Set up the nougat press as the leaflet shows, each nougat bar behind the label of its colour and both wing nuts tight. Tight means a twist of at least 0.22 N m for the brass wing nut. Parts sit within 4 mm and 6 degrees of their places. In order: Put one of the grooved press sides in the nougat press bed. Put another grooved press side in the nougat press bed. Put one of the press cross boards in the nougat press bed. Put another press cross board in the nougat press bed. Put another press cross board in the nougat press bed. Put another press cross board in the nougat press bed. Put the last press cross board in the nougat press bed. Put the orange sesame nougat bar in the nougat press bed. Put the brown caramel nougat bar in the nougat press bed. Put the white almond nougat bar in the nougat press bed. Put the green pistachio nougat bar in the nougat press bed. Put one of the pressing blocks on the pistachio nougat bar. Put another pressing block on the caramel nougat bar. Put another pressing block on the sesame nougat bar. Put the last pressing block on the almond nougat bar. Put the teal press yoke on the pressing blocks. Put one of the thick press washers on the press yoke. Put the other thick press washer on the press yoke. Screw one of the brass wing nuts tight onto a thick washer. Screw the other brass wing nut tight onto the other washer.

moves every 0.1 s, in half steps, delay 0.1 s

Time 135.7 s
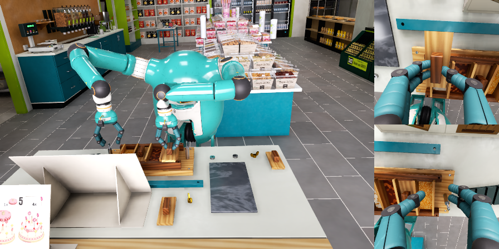C524 R411632513500600500400500496045t500469645i512531647m488531647e372547572 L474637509503600500400503505015t500516644i512483646m488483646e544579509

L430500578
L439508572
L459522552t500470483m500527487
L480530525
L493522510
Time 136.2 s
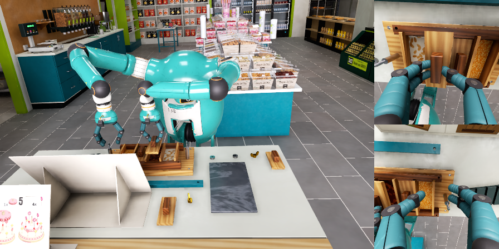C524 R411632513500600500400500496045t500469645i512531647m488531647e372547572 L455638529504600500400504505015t500516644i512483646m488483646e525580512

hold
hold
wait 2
L501502501
L506506503500502497500
L507508504500502494500
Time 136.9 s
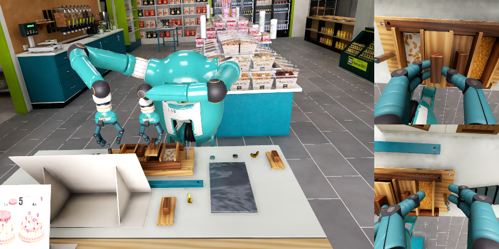C524 R411632513500600500400500496045t500469645i512531647m488531647e372547572 L453642531503600500400503505015t500516644i512483646m488483646e524582513

L504508504499500496500
L501510501
L501512501
L500512500
L500510500
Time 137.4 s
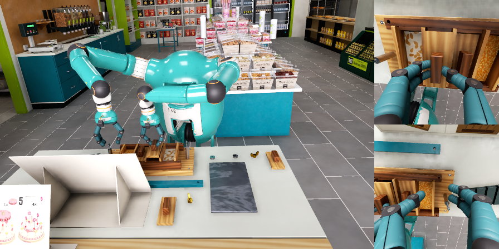C524 R411632513500600500400500496045t500469645i512531647m488531647e372547572 L454645532506600500400506506015t500516644i512483646m488483646e523583513

L500510500
L500510500
L501510499
L501510499
L500512500
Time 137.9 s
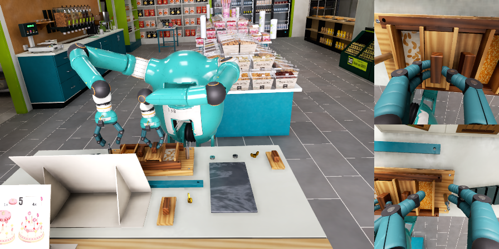C524 R411632513500600500400500496045t500469645i512531647m488531647e372547572 L454648532506600500400506506015t500516644i512483646m488483646e523584513

L500512500
L500512500
L500510500
L500510500
L500510500
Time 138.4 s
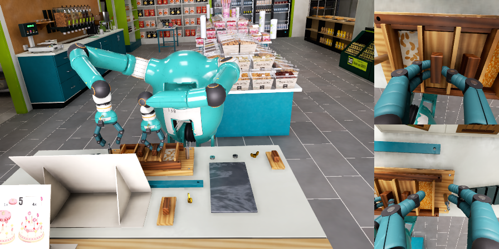C524 R411632513500600500400500496045t500469645i512531647m488531647e372547572 L454651532506600500400506506015t500516644i512483646m488483646e523586513

hold
L501504501
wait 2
L500498500t500480491i500519492m500518492
L500492500t500495499i500505499m500505499
L500484500t500501500i500499500m500499500
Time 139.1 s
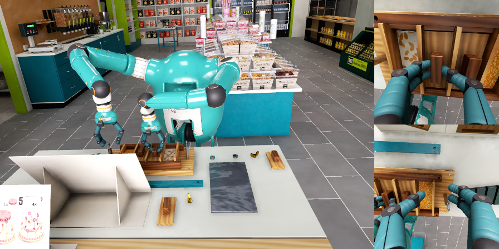C524 R411632513500600500400500496045t500469645i512531647m488531647e372547572 L454652532506600500400506506016t500516645i512483646m488483646e523587513

L500476500t500502499i500498500m500498500
L504466496t500502499i500497500m500497500
L513456487500502500500t500504500i500495500m500495500
L534456469501504501500t500512501i500488500m500488500
L555460454501506501500
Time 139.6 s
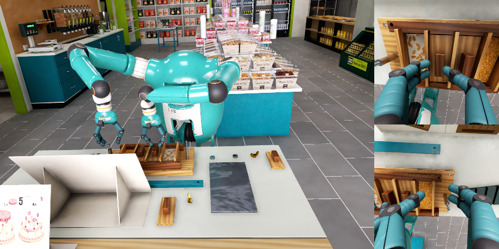C524 R411632513500600500400500496045t500469645i512531647m488531647e372547572 L456644531506600500400506506024t500520645i512480647m488480647e525582513

L569466442501508501500t500508500
L575472439501508501500
L582476444501506501500
L585476455501506501500t500501500
L589476465501506501500
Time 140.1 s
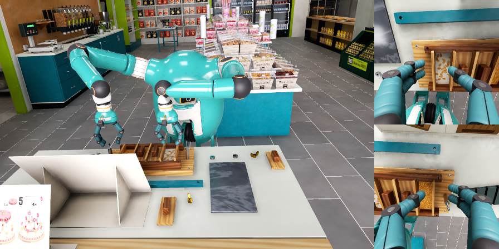C524 R411632513500600500400500496045t500469645i512531647m488531647e372547572 L477634515503600500401503513045t500531645i512469647m488469647e547577509

L593476475501506501500
L596478489501508501500e602478520
L598480499500508503500
L595484502501506501500
L586494502500504500500
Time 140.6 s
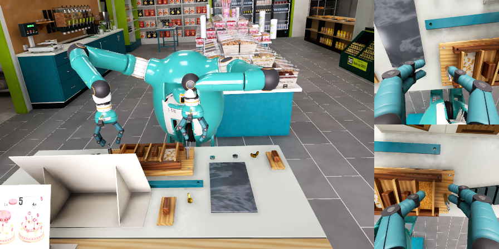C524 R411632513500600500400500496045t500469645i512531647m488531647e372547572 L503628511500600500402500520046t500532645i512469647m488469647e575572514

L555510502500504500500
L527524502
L510520501
L503508500
hold
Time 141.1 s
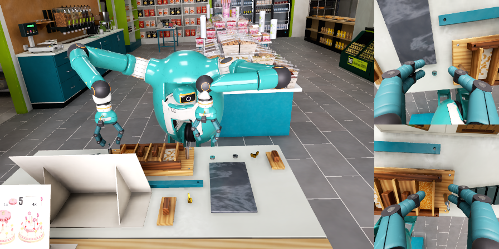C524 R411632513500600500400500496045t500469645i512531647m488531647e372547572 L514631512500600500403500522046t500532645i512469647m488469647e588573519

hold
B500500501
B500501508
B500503520
B500505535
B500507548
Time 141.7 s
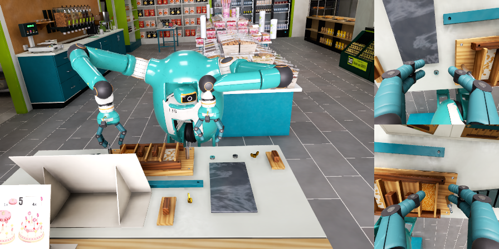C524 R416632510501600500400501492045t500469645i512531647m488531647e374547568 L518631512501600500402501518046t500532645i512469647m488469647e591573522

B501508559
B501509567
R500500500 B500510570
B500510571
B500510568
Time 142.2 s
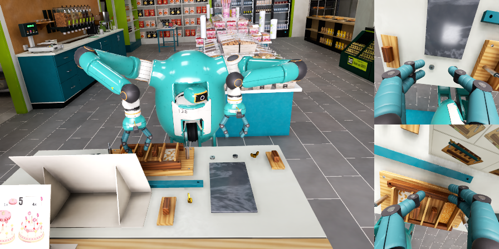C524 R448632493500600500405500469045t500469645i512531647m488531647e392547541 L547632520500600501400500494046t500532645i512469647m488469647e614573546

B500509564
B500507555
B500506544
B500504531
B500502516
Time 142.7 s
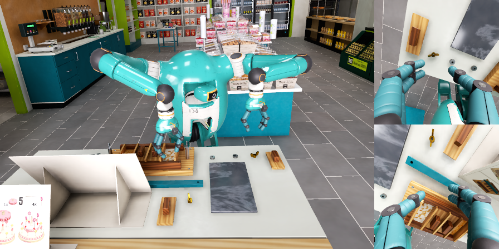C524 R478632486500600500414500449045t500469645i512531647m488531647e415547520 L570631533500600501404500473046t500532645i512469647m488469647e630573574

hold
hold
hold
hold
hold
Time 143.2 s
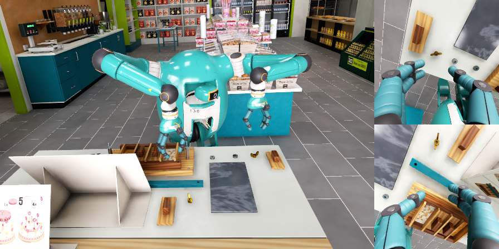C524 R480632486500600500415500448045t500469645i512531647m488531647e418547518 L571631534500600501404500472046t500532645i512469647m488469647e632573577

R504508479
R507516453
R513526431
R514530415500502500500
R512532410499512501500
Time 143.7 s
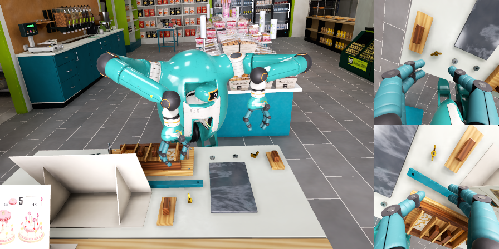C524 R483636474500600500415501448045t500469645i512531647m488531647e423550514 L571631534500600501404500472046t500532645i512469647m488469647e632573577

R506532410499526501500e558536473
R495532412497542503500
R482532419496554504500
R461532438497556503500
R446532457497552503500
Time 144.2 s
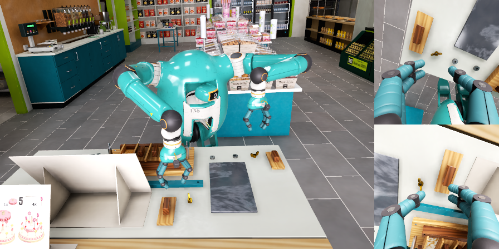C524 R482644453498600500403499475045t500469645i512531647m488531647e438562507 L571631534500600501404500472046t500532645i512469647m488469647e632573577

R458536477497536503500
R482536493497520503500
R496524499499508501500
hold
hold
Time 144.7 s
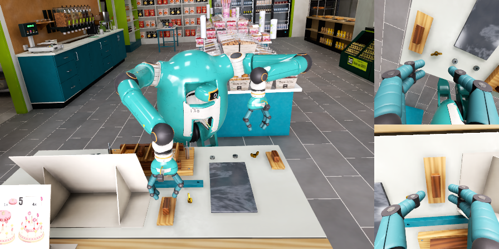C524 R474653446497600500400497505045t500469645i512531647m488531647e438569506 L571631534500600501404500472046t500532645i512469647m488469647e632573577

hold
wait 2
R500512500500502500500t500504500i500494500m500495500
R500524500
R500532500t500505500i500494500m500495500e510514496
R501532499t500504500i500494500m500495500
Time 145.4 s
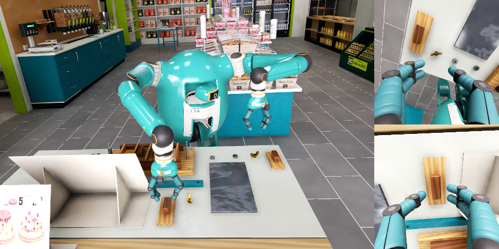C524 R474656446497600500400497505039t500471645i512527647m488528647e439570506 L571631534500600501404500472046t500532645i512469647m488469647e632573578

R501530499t500504500i500494500m500495500
R500522500t500504500i500494500m500495500
Rt500504500i500494500m500495500
R500502500t500504500i500494500m500495500
Rt500504500i500494499m500495500
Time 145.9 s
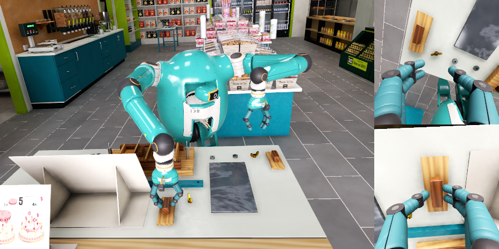C524 R474662446497600500400497506025t500478645i512519647m488521647e440574505 L571631534500600501404500472046t500532645i512469647m488469647e632573577

Rt500504500i500497499m500495500
Rt500499500i500499499m500495500
Rt500505498i500495498m500496498
Rt500519492i500484494m500487494
Rt500530485i500476490m500479490
R500494500t500533482i500474488m500476489
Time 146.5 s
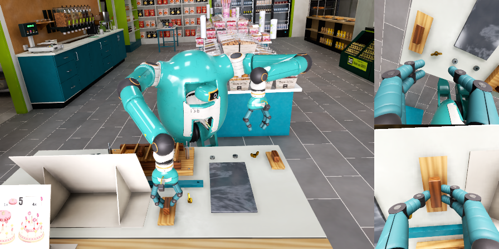C524 R474662446497600500400497505016t500481645i512515646m488515646e440574505 L571631534500600501404500472046t500532645i512469647m488469647e632573577

R500486500m500476488
R500470503i500474487
R504456510500496500500
R518448533500492500500t500531483
R530448555500488500500
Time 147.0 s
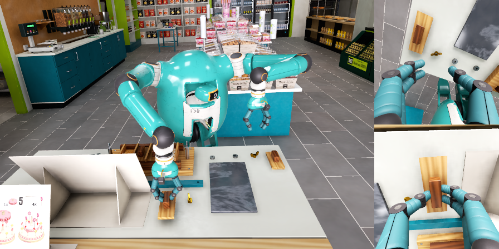C524 R475655448497600499400497503015t500482644i512515646m488515646e438570506 L571631534500600501404500472046t500532645i512469647m488469647e632573577

R521450572500486500500e466436520
R504454581501486499500e455438525
R486454582501486499500
R469456579503488500500
R460452576503488500500
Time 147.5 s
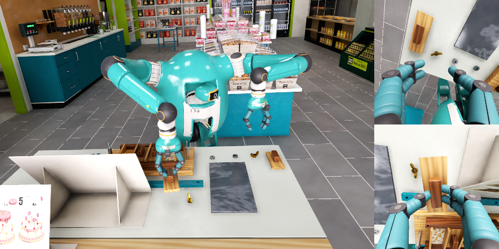C524 R476641469497600499401497490015t500482644i512515646m488515646e427553512 L571632534500600501404500472046t500532645i512469647m488469647e632573577

R456452575501486501500
R453454572501486501500e432470551
R452458571503486500500e431476555
R453464569503486500500e431486555
R456474566501488501500e440496554
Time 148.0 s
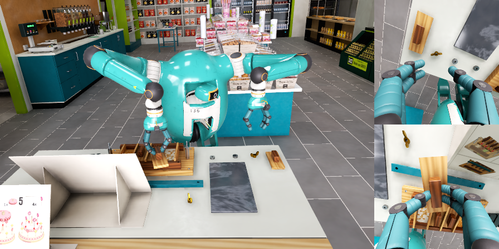C524 R465630487497600498402497479015t500482644i512515646m488515646e407545525 L571631534500600501404500472046t500532645i512469647m488469647e632573578

R470494544500492500500
R486514523
R494516508503498500500
hold
hold
